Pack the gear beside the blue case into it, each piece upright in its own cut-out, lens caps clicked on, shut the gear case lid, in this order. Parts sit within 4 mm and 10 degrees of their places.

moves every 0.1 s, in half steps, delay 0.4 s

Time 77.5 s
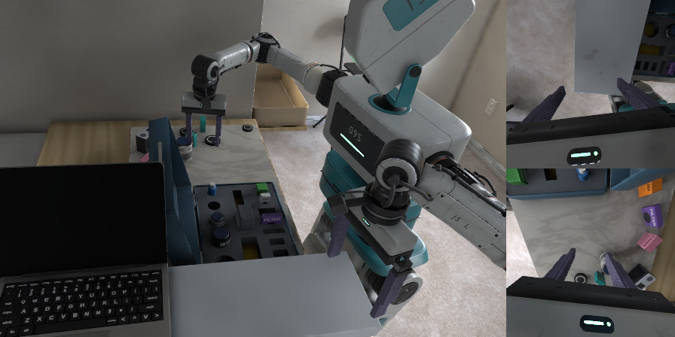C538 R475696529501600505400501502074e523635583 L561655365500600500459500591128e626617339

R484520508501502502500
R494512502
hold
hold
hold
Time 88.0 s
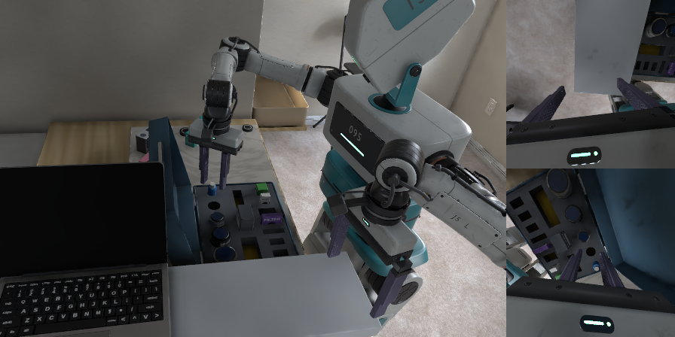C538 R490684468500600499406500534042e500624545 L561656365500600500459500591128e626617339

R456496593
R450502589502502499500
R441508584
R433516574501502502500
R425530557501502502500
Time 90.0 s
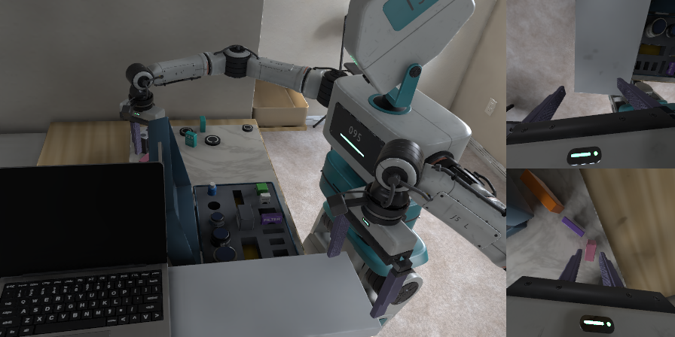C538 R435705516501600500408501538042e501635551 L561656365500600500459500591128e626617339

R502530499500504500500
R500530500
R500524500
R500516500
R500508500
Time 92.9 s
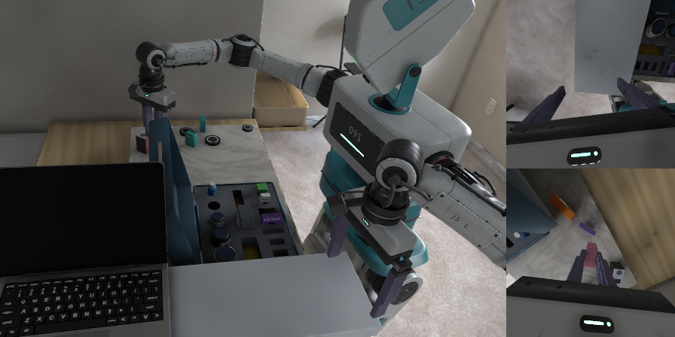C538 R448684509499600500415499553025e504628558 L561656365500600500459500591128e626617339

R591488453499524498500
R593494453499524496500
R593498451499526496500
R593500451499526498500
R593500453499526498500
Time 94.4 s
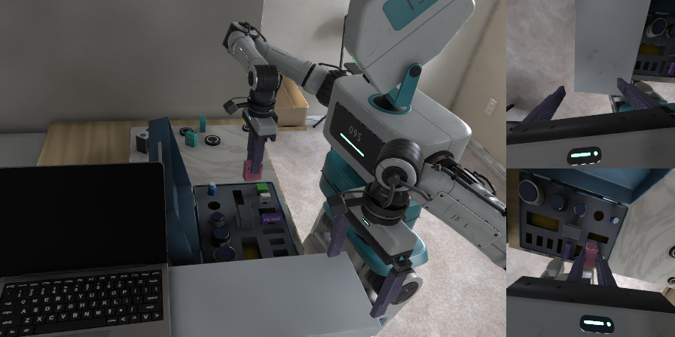C538 R520678472500600500470500596025e502616547 L561655365500600500459500591128e626617339

R504556499498502501500e493520494
R500542500
R500528500
R500514500
hold
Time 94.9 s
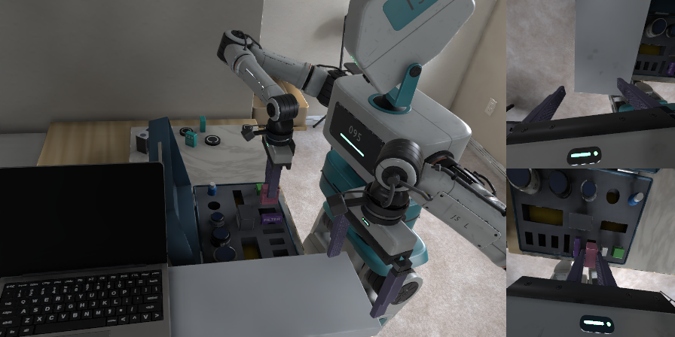C538 R531694467501600500481500598025e499618534 L561655365500600500459500591128e626617339

hold
hold
hold
hold
R500502500
R501506502502498499500
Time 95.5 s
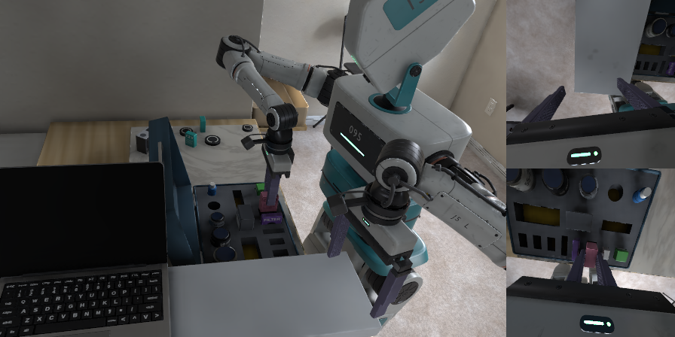C538 R531699467500600500481500598025e498622534 L561656365500600500459500591128e626617339

R501510502
R500510500
R500510500
R503512501
R503512501
R500510500
R498510501
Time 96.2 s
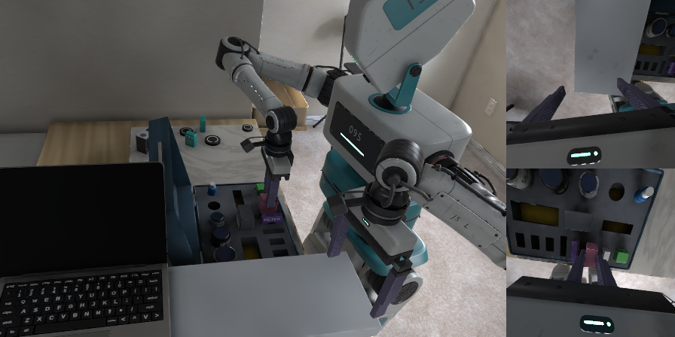C538 R531701467500600500480500598025e497623533 L561656365500600500459500591128e626617339

R500510500
R500512500
R500512500
R500510500
R500510500
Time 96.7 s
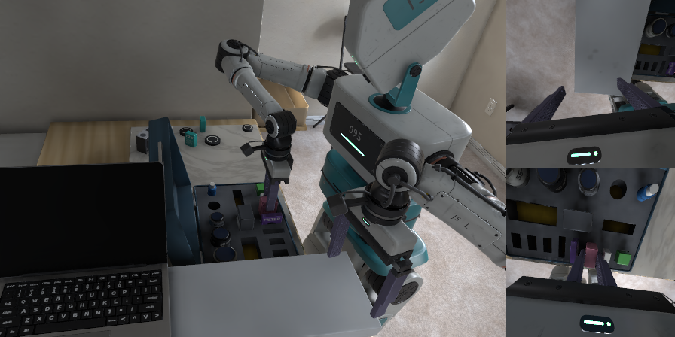C538 R531704467501600500480500598025e497624533 L561656365500600500459500591128e626617339

R500512500
R500512500
R500510500
R500508500
hold
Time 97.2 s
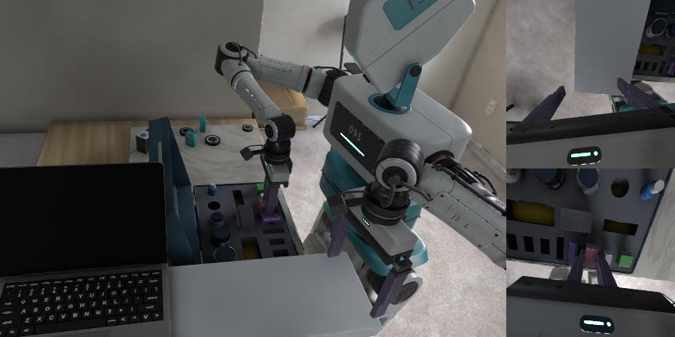C538 R531707467501600500480500598025e497626532 L561656365500600500459500591128e626617339

R500502500
hold
hold
R500502500500500500510
hold
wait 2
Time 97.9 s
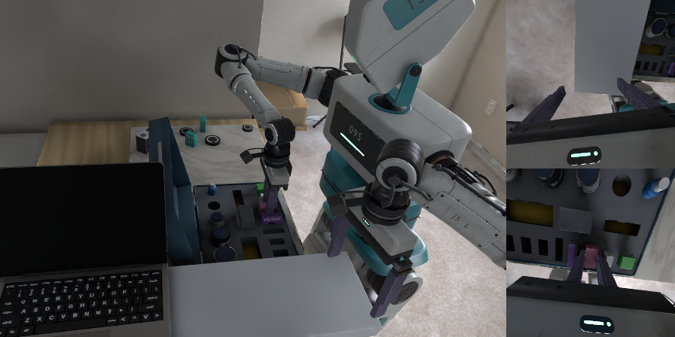C538 R531709467500600500480500598025e497628532 L561656365500600500459500591128e626617339

hold
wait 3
R500480500
R498458501
R496442506
R489436517500496500519
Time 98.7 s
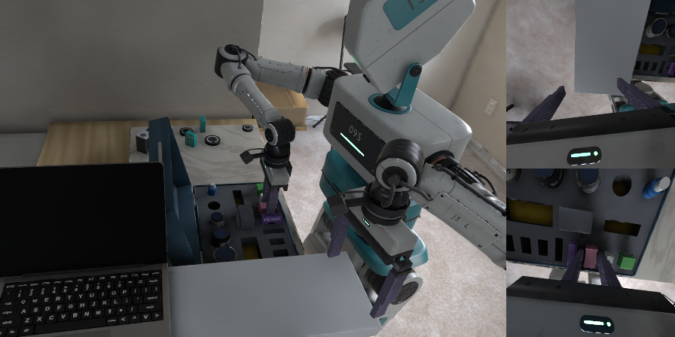C538 R531710467500600500480500598035e496628532 L561656365500600500459500591128e626617339

R471450543500488500500e518476566
R450470567500480500500
R441488582500476500500
R438498587500474500500
R439504589502474499500
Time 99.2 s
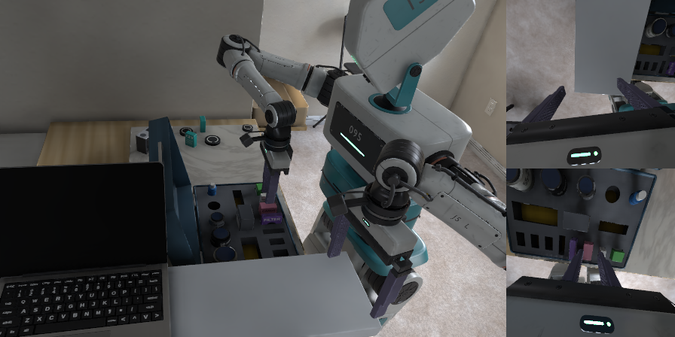C538 R529697470500600500478500597035e498622536 L561656365500600500459500591128e626617339

R438504587503474501500
R436504588501474502500
R435504588501474502500
R436504588503474501500
R436504588503474501500
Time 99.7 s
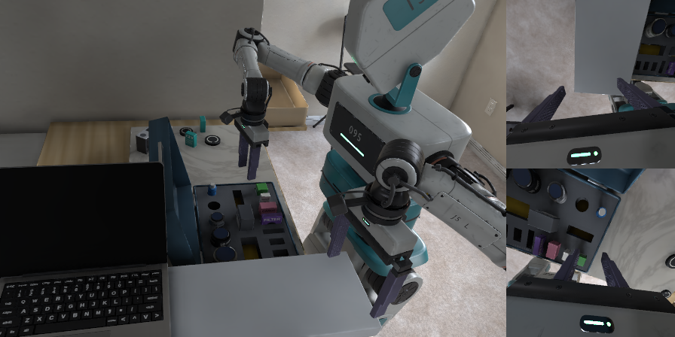C538 R511695495501600500454501589054e512628571 L561655365500600500459500591128e626617339

R436504588501474502500
R436504588501474502500
R438504587501474502500
R438506585503474501500
R436506586503474501500
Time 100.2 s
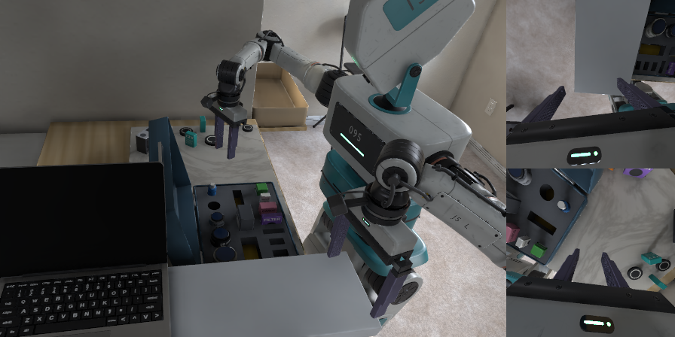C538 R494696520500600499434501575054e528634587 L561656365500600500459500591128e626617339

R438506585501474502500
R441510582501476502500
R446516573501478502500
R457524556501482502500
R468530540503486501500
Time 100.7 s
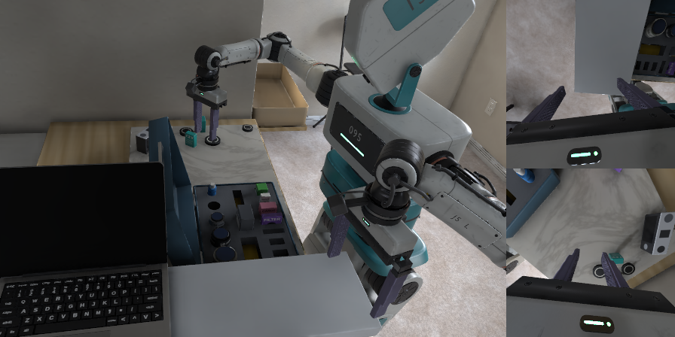C538 R476697544500600499418501557054e535637591 L561656365500600500459500591128e626617339

R483530523
R493524509
R497514503
R500504500500500500500
hold
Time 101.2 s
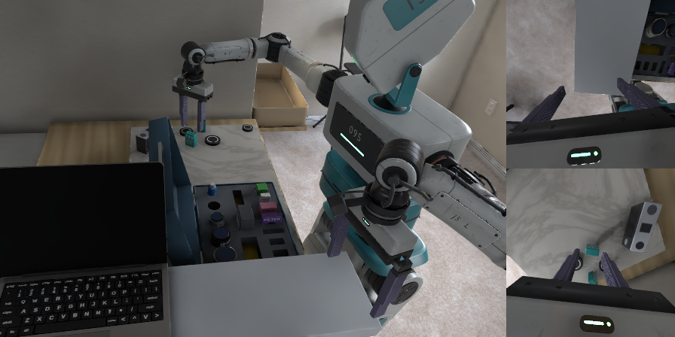C538 R466703558500600500410500544054e534637591 L561656365500600500459500591128e626617339

hold
R499510498
R499522498
R499528498
R499530498
R499522498
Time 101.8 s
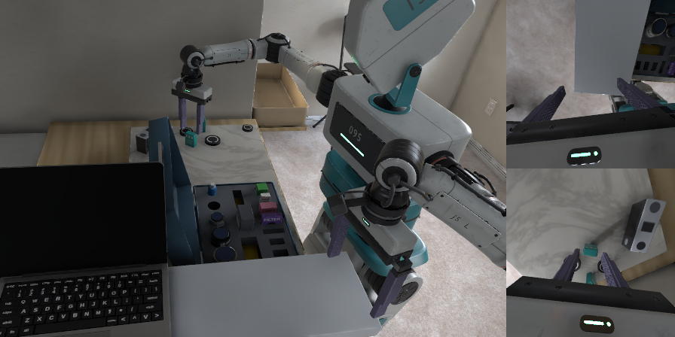C538 R466706559500600500410500544054e534637591 L561656365500600500459500591128e626617339

R500514500
R500508500
hold
hold
R500498500500498500460
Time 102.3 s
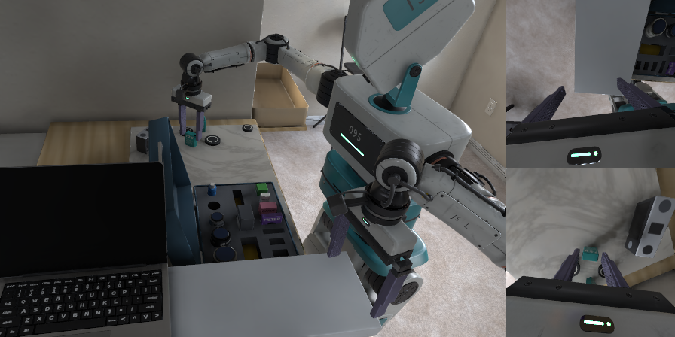C538 R466712558500600500410500544054e533638590 L561656365500600500459500591128e626617339

R500498500500498500460
R500500500500500500460
hold
R500500500500500500460
R500500500500500500490
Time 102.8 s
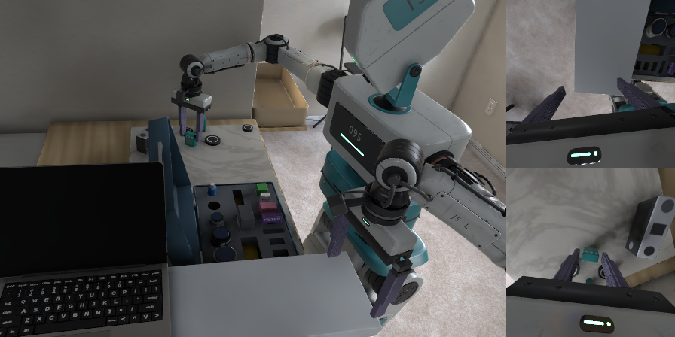C538 R466713558500600500410500543054e533638590 L561656365500600500459500591128e626617339

R500500500500500500490
R500500500500500500490
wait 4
R502482499
R503462497
R508442486
R517430472500496500500
R527430452500492500500
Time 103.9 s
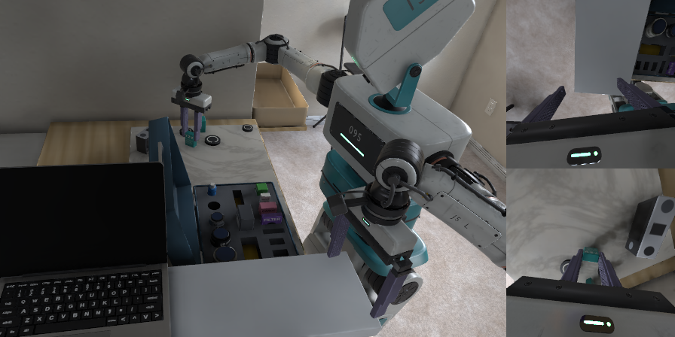C538 R466713558500600500410500543037e533638590 L561656365500600500459500591128e626617339

R538438437499488498500
R544452424499486498500
R549466418500486500500
R552478415500486500500
R553484412499488498500
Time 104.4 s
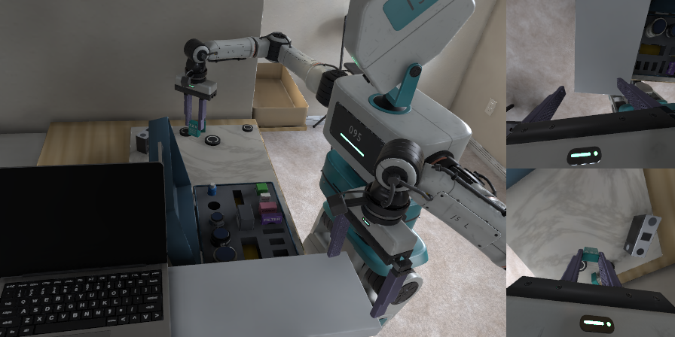C538 R471696550499600500408499540037e534637591 L561656365500600500459500591128e626617339

R553490412499488498500
R553496412499486498500e466482472
R553498412497486499500e459484464
R550498411497486499500e454488457
R553500412499486498500e450488450
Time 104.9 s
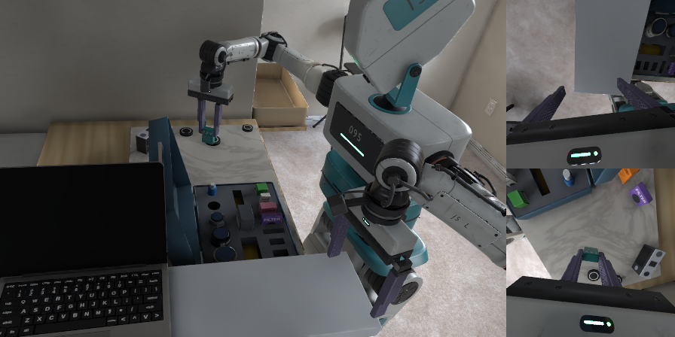C538 R486688524499600501404499526037e527635586 L561656365500600500459500591128e626617339

R553498412499486498500e449484442
R553500412497488499500e451484437
R550500411498488501500e451482424
R553500412498486501500
R553500412499486498500
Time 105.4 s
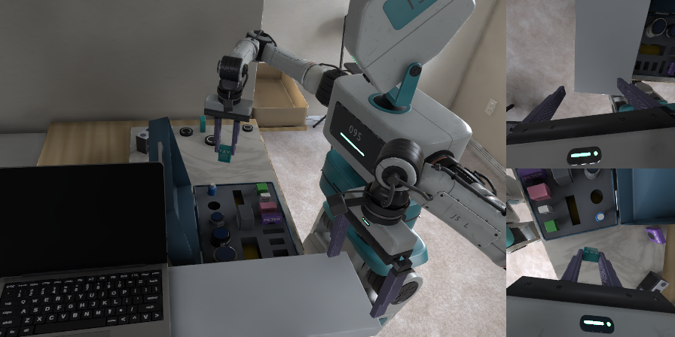C538 R501688500500600501401500513037e513630573 L561656365500600500459500591128e626617339

R551500413499486498500
R550500411498486501500
R552500410498486501500
R553500412497488499500e486486394
R553504412497488499500e495484395
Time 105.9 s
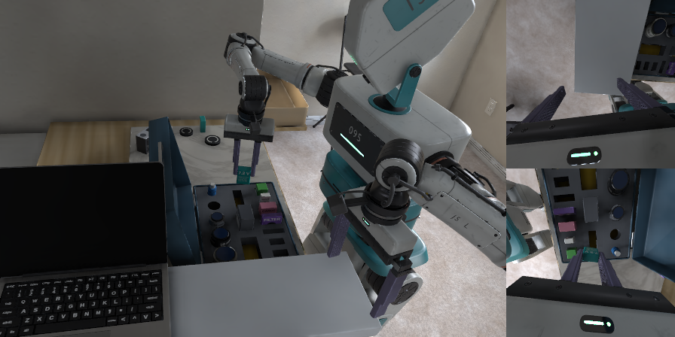C538 R514688478500600501400500502037e503627554 L561655365500600500459500591128e626617339

R552510415498486501500
R546518423500486500500
R539526432499490498500
R530532448497492499500
R520536467498494501500
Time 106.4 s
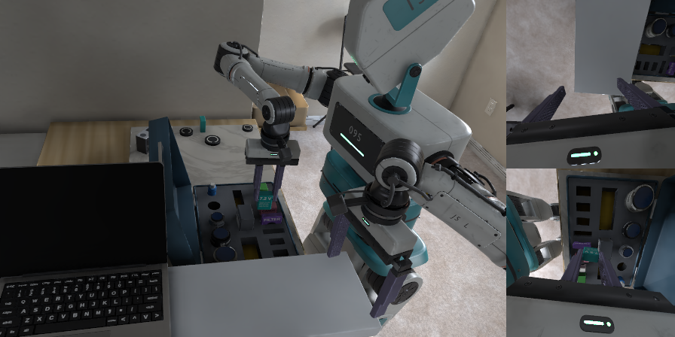C538 R528689453500600500401500489037e497623525 L561655365500600500459500591128e626617339

R510534481
R504526492
R501512497
R500504500
hold
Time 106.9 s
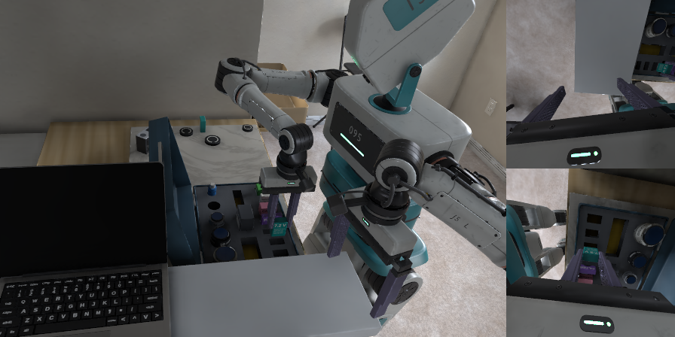C538 R537697439500600500402500481037e499626504 L561656365500600500459500591128e626617339

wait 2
R501502502
R501506502499498498500
R500508500
R500510500
R500510500
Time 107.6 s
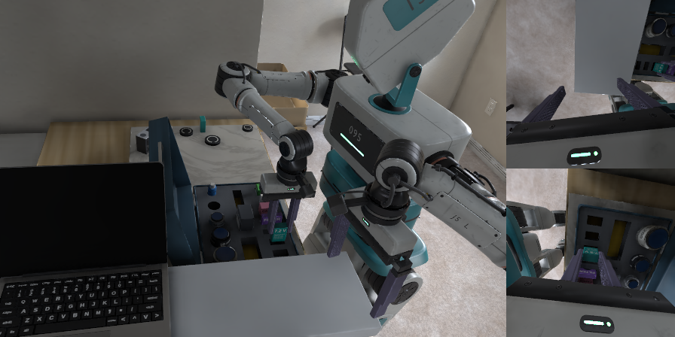C538 R537700438500600500402500481037e499628503 L561656365500600500459500591128e626617339

R500510500
R500510500
R500512500
R500512500
R500510500
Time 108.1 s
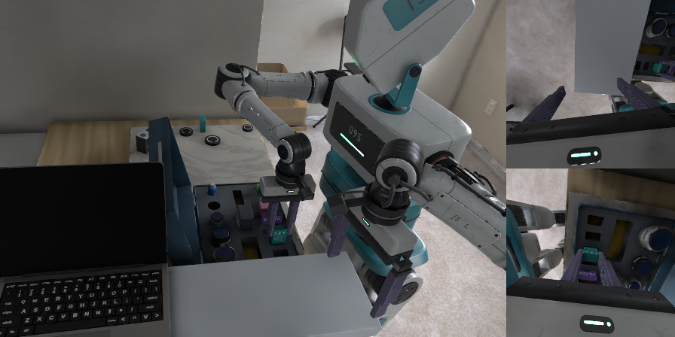C538 R537702439500600500402500480037e499630503 L561656365500600500459500591128e626617339

R500510500
R500512500
R500510500
R500510500
R500510500
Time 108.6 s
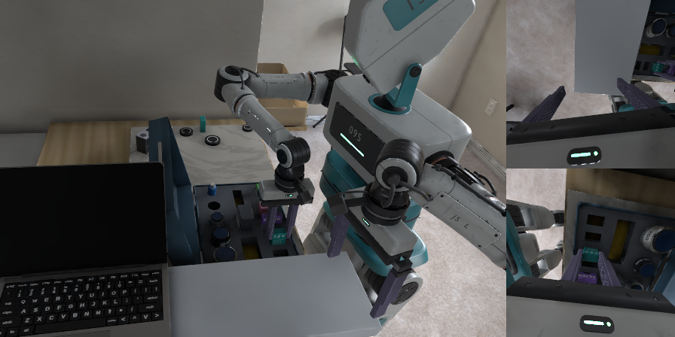C538 R537706439500600500402500480037e498631503 L561656365500600500459500591128e626617339

R500512500
R500512500
R500508500
hold
hold
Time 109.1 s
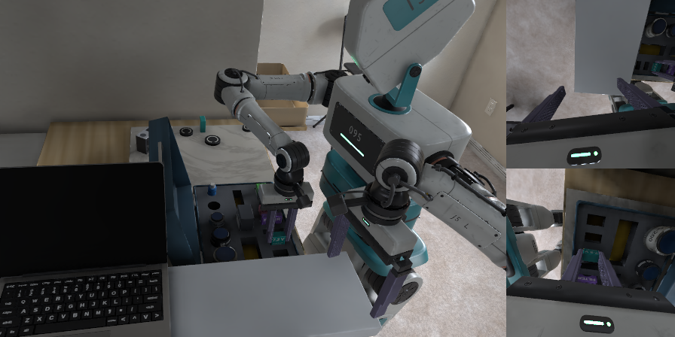C538 R537708439500600500402500480037e498633503 L561656365500600500459500591128e626617339

R500502500500500500510
hold
hold
hold
hold
hold
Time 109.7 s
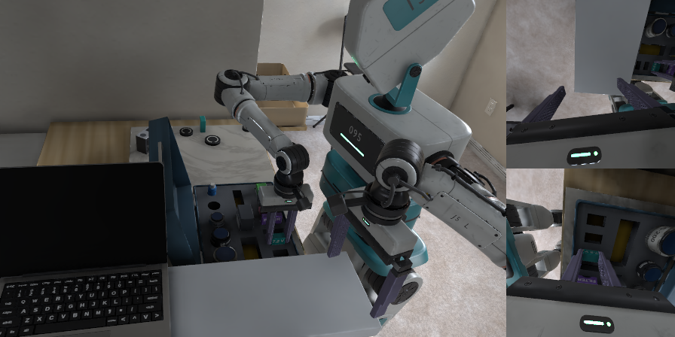C538 R537710439500600500402500480038e498634503 L561656365500600500459500591128e626617339

R500480500
R497460503
R487442516498498501500
R474432529497496499484
R461432544497494499500
R450438555496490500500
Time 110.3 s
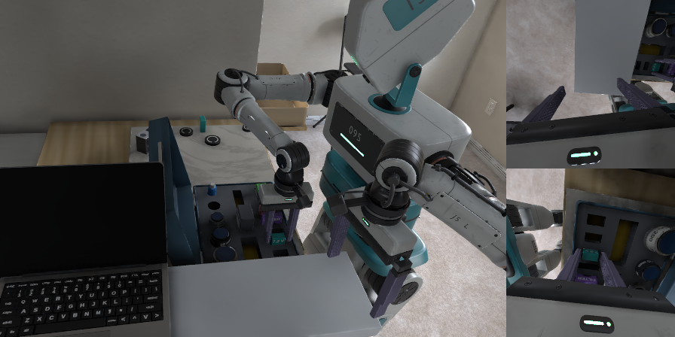C538 R537706439500600500402500480047e498631504 L561656365500600500459500591128e626617339

R443446564495490498500
R440452569495490498500
R438458570496490500500
R436464570497490499500e516496596
R435466571497490497500
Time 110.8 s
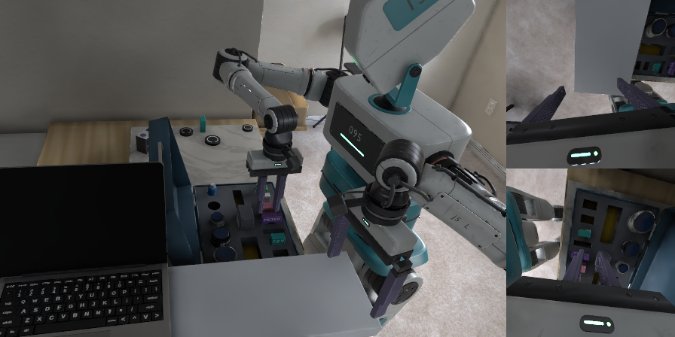C538 R527689450501600496403500474031e497625519 L561656365500600500459500591128e626617339

R435468571495490498500
R432470570496490500500
R431474568497490499500
R426480566497488497500
R423486563495488498500
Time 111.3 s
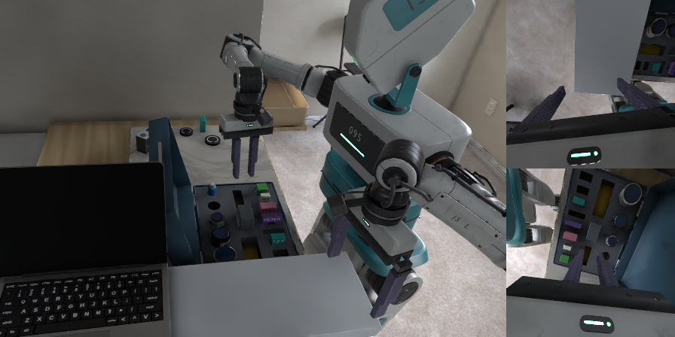C538 R508678471504599490407500464031e502626552 L561656365500600500459500591128e626617339

R418494560496490500500
R416502555496490500500e511506519
R412514545497490497500e501506504
R409528536497490499500e492510490
R410542523496490500500e486510480
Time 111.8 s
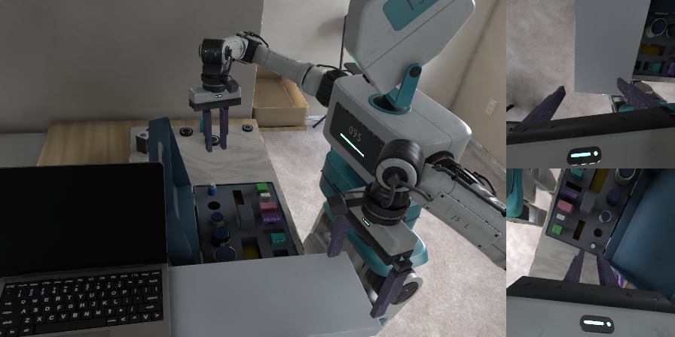C538 R487672489508599485411500455031e508629566 L561655365500600500459500591128e626617339

R412552511496490500500
R416558503496490500500
R418562498496490500500
R427564497496490500500
R435562496498492501500
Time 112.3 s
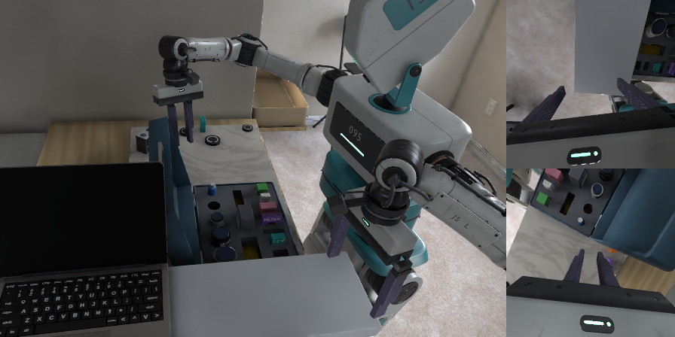C538 R462681498513597481416501446031e506632562 L562656365500600500459500591128e626617339

R450556497
R464548496501500502500
R480538497
R490528497
R495514498
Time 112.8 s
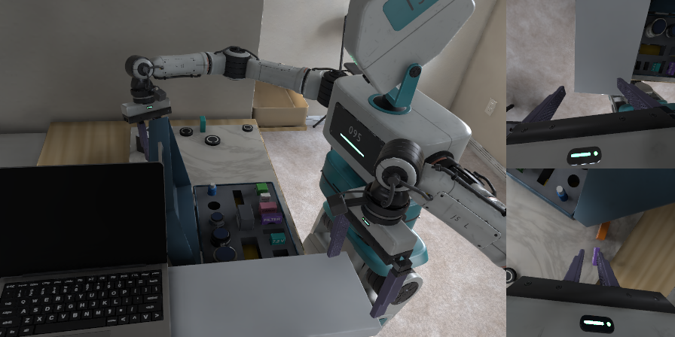C538 R444697499516596479420501440031e499638548 L561656365500600500459500591128e626617339

hold
hold
hold
R499512496
R500526494
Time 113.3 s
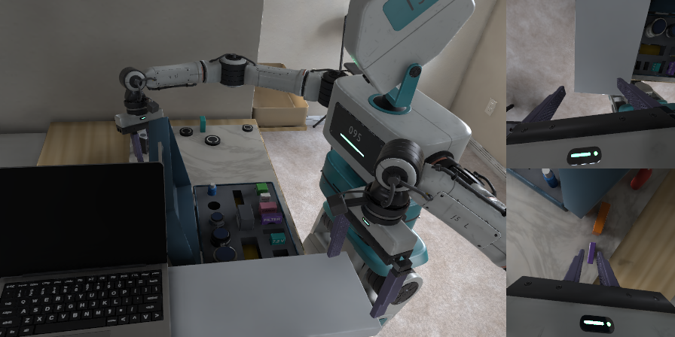C538 R441704498516597479420500441031e498640545 L561656365500600500459500591128e626617339

R502534493498502501500
R500534496
R501526497
R501518497
hold
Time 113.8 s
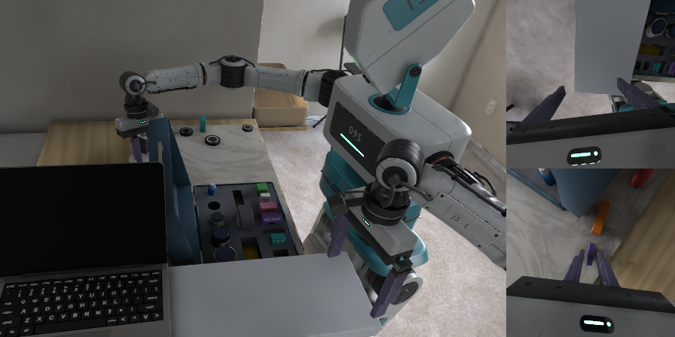C538 R441708497515597479419500441031e498642544 L561656365500600500459500591128e626617339

hold
R500500500500500500469
hold
hold
hold
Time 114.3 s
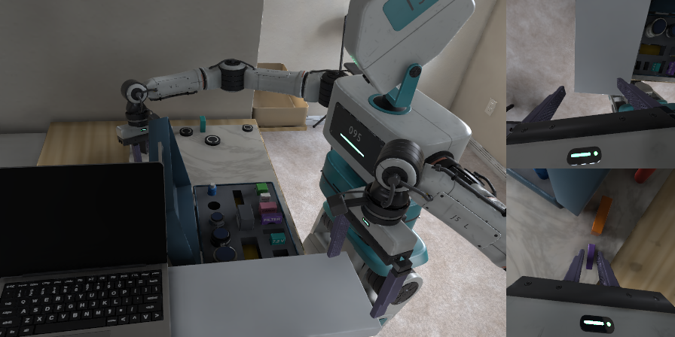C538 R441712497515597478419499441031e499644544 L561656365500600500459500591128e626617339

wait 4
R500482500
R502460499
R506436500500496500500
R511420502502490499500
R521410505502482499500
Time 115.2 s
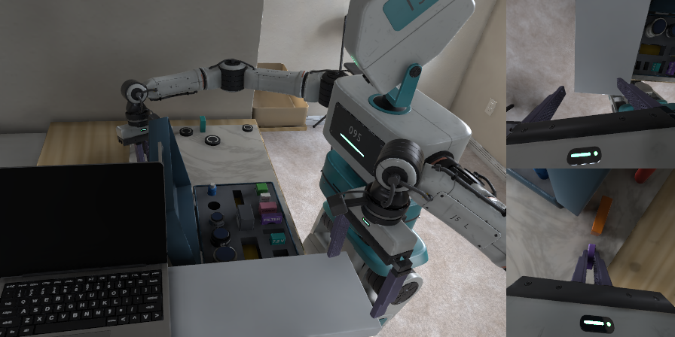C538 R441712497515597479419500441014e499644545 L561656365500600500459500591128e626617339

R532406505499476498500
R545408507499474498500
R556414507500474500500
R569428502500474500500
R581444494501474497500
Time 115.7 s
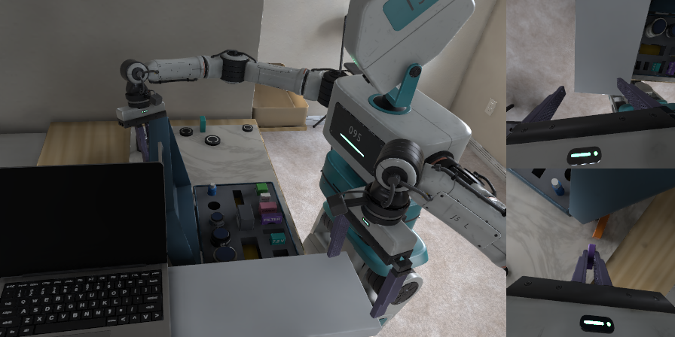C538 R445692497517597481425500434014e499635547 L561656365500600500459500591128e626617339

R590462479501474497500e515482529
R594480465499474498500e513480523
R594496455499474496500e505486509
R589508448500474496500e498498494
R586516445499474498500e492504484
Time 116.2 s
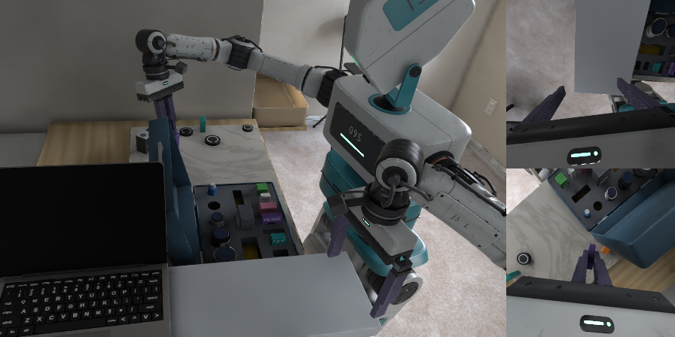C538 R461673498520597485442499418014e502630554 L561656365500600500459500591128e626617339

R585518443499474498500e490504478
R585522441499474498500e487502471
R582524440499474498500e485504465
R580526440499474498500e483504455
R578528441499474498500e484506451
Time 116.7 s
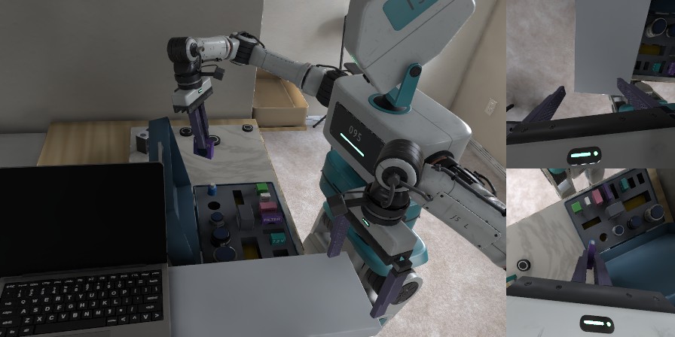C538 R485672486523597491464500407014e503627556 L561656365500600500459500591128e626617339

R578528441499474498500e484504440
R578528439499476498500
R577530442499474498500
R573534443498474501500
R566540448498478501500
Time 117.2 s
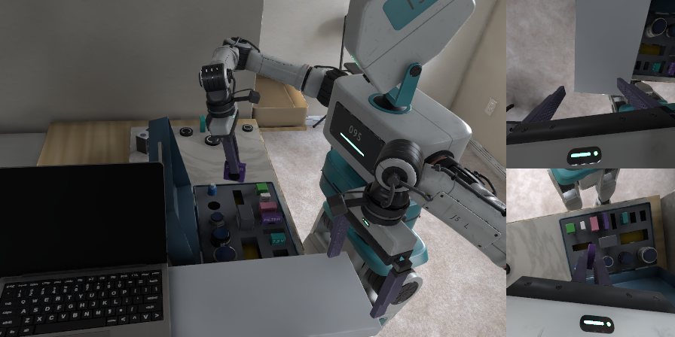C538 R510679468526597498491501400014e498628541 L561656365500600500459500591128e626617339

R557544458499480498500
R542544470499486498500
R528542479498494501500
R515536488
R506526493
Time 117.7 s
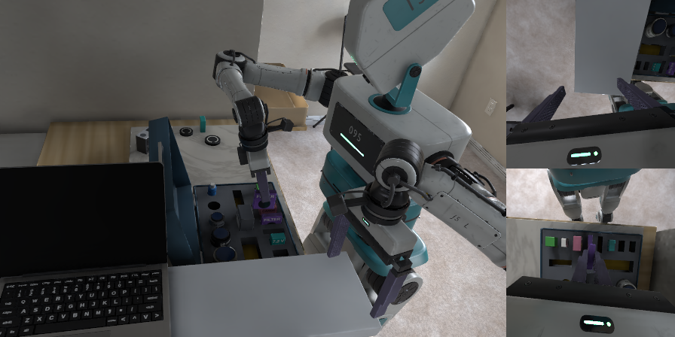C538 R530689453525597505515501401014e496632521 L561656365500600500459500591128e626617339

R501512497
R500504500
hold
hold
hold
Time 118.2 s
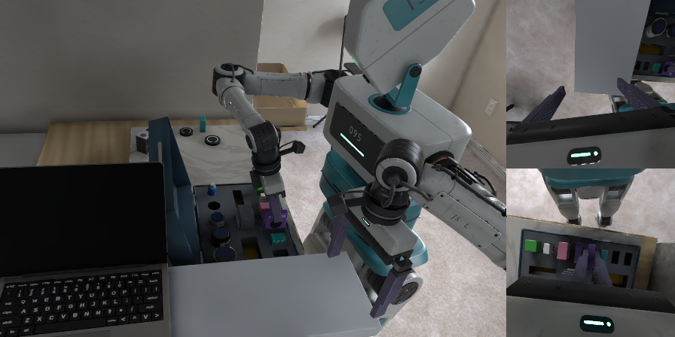C538 R536699448525597505519500402014e496636516 L561656365500600500459500591128e626617339

R499502498
R499504498
R499508498
R500510500
R500512500
R500512500
R500512500e500500500
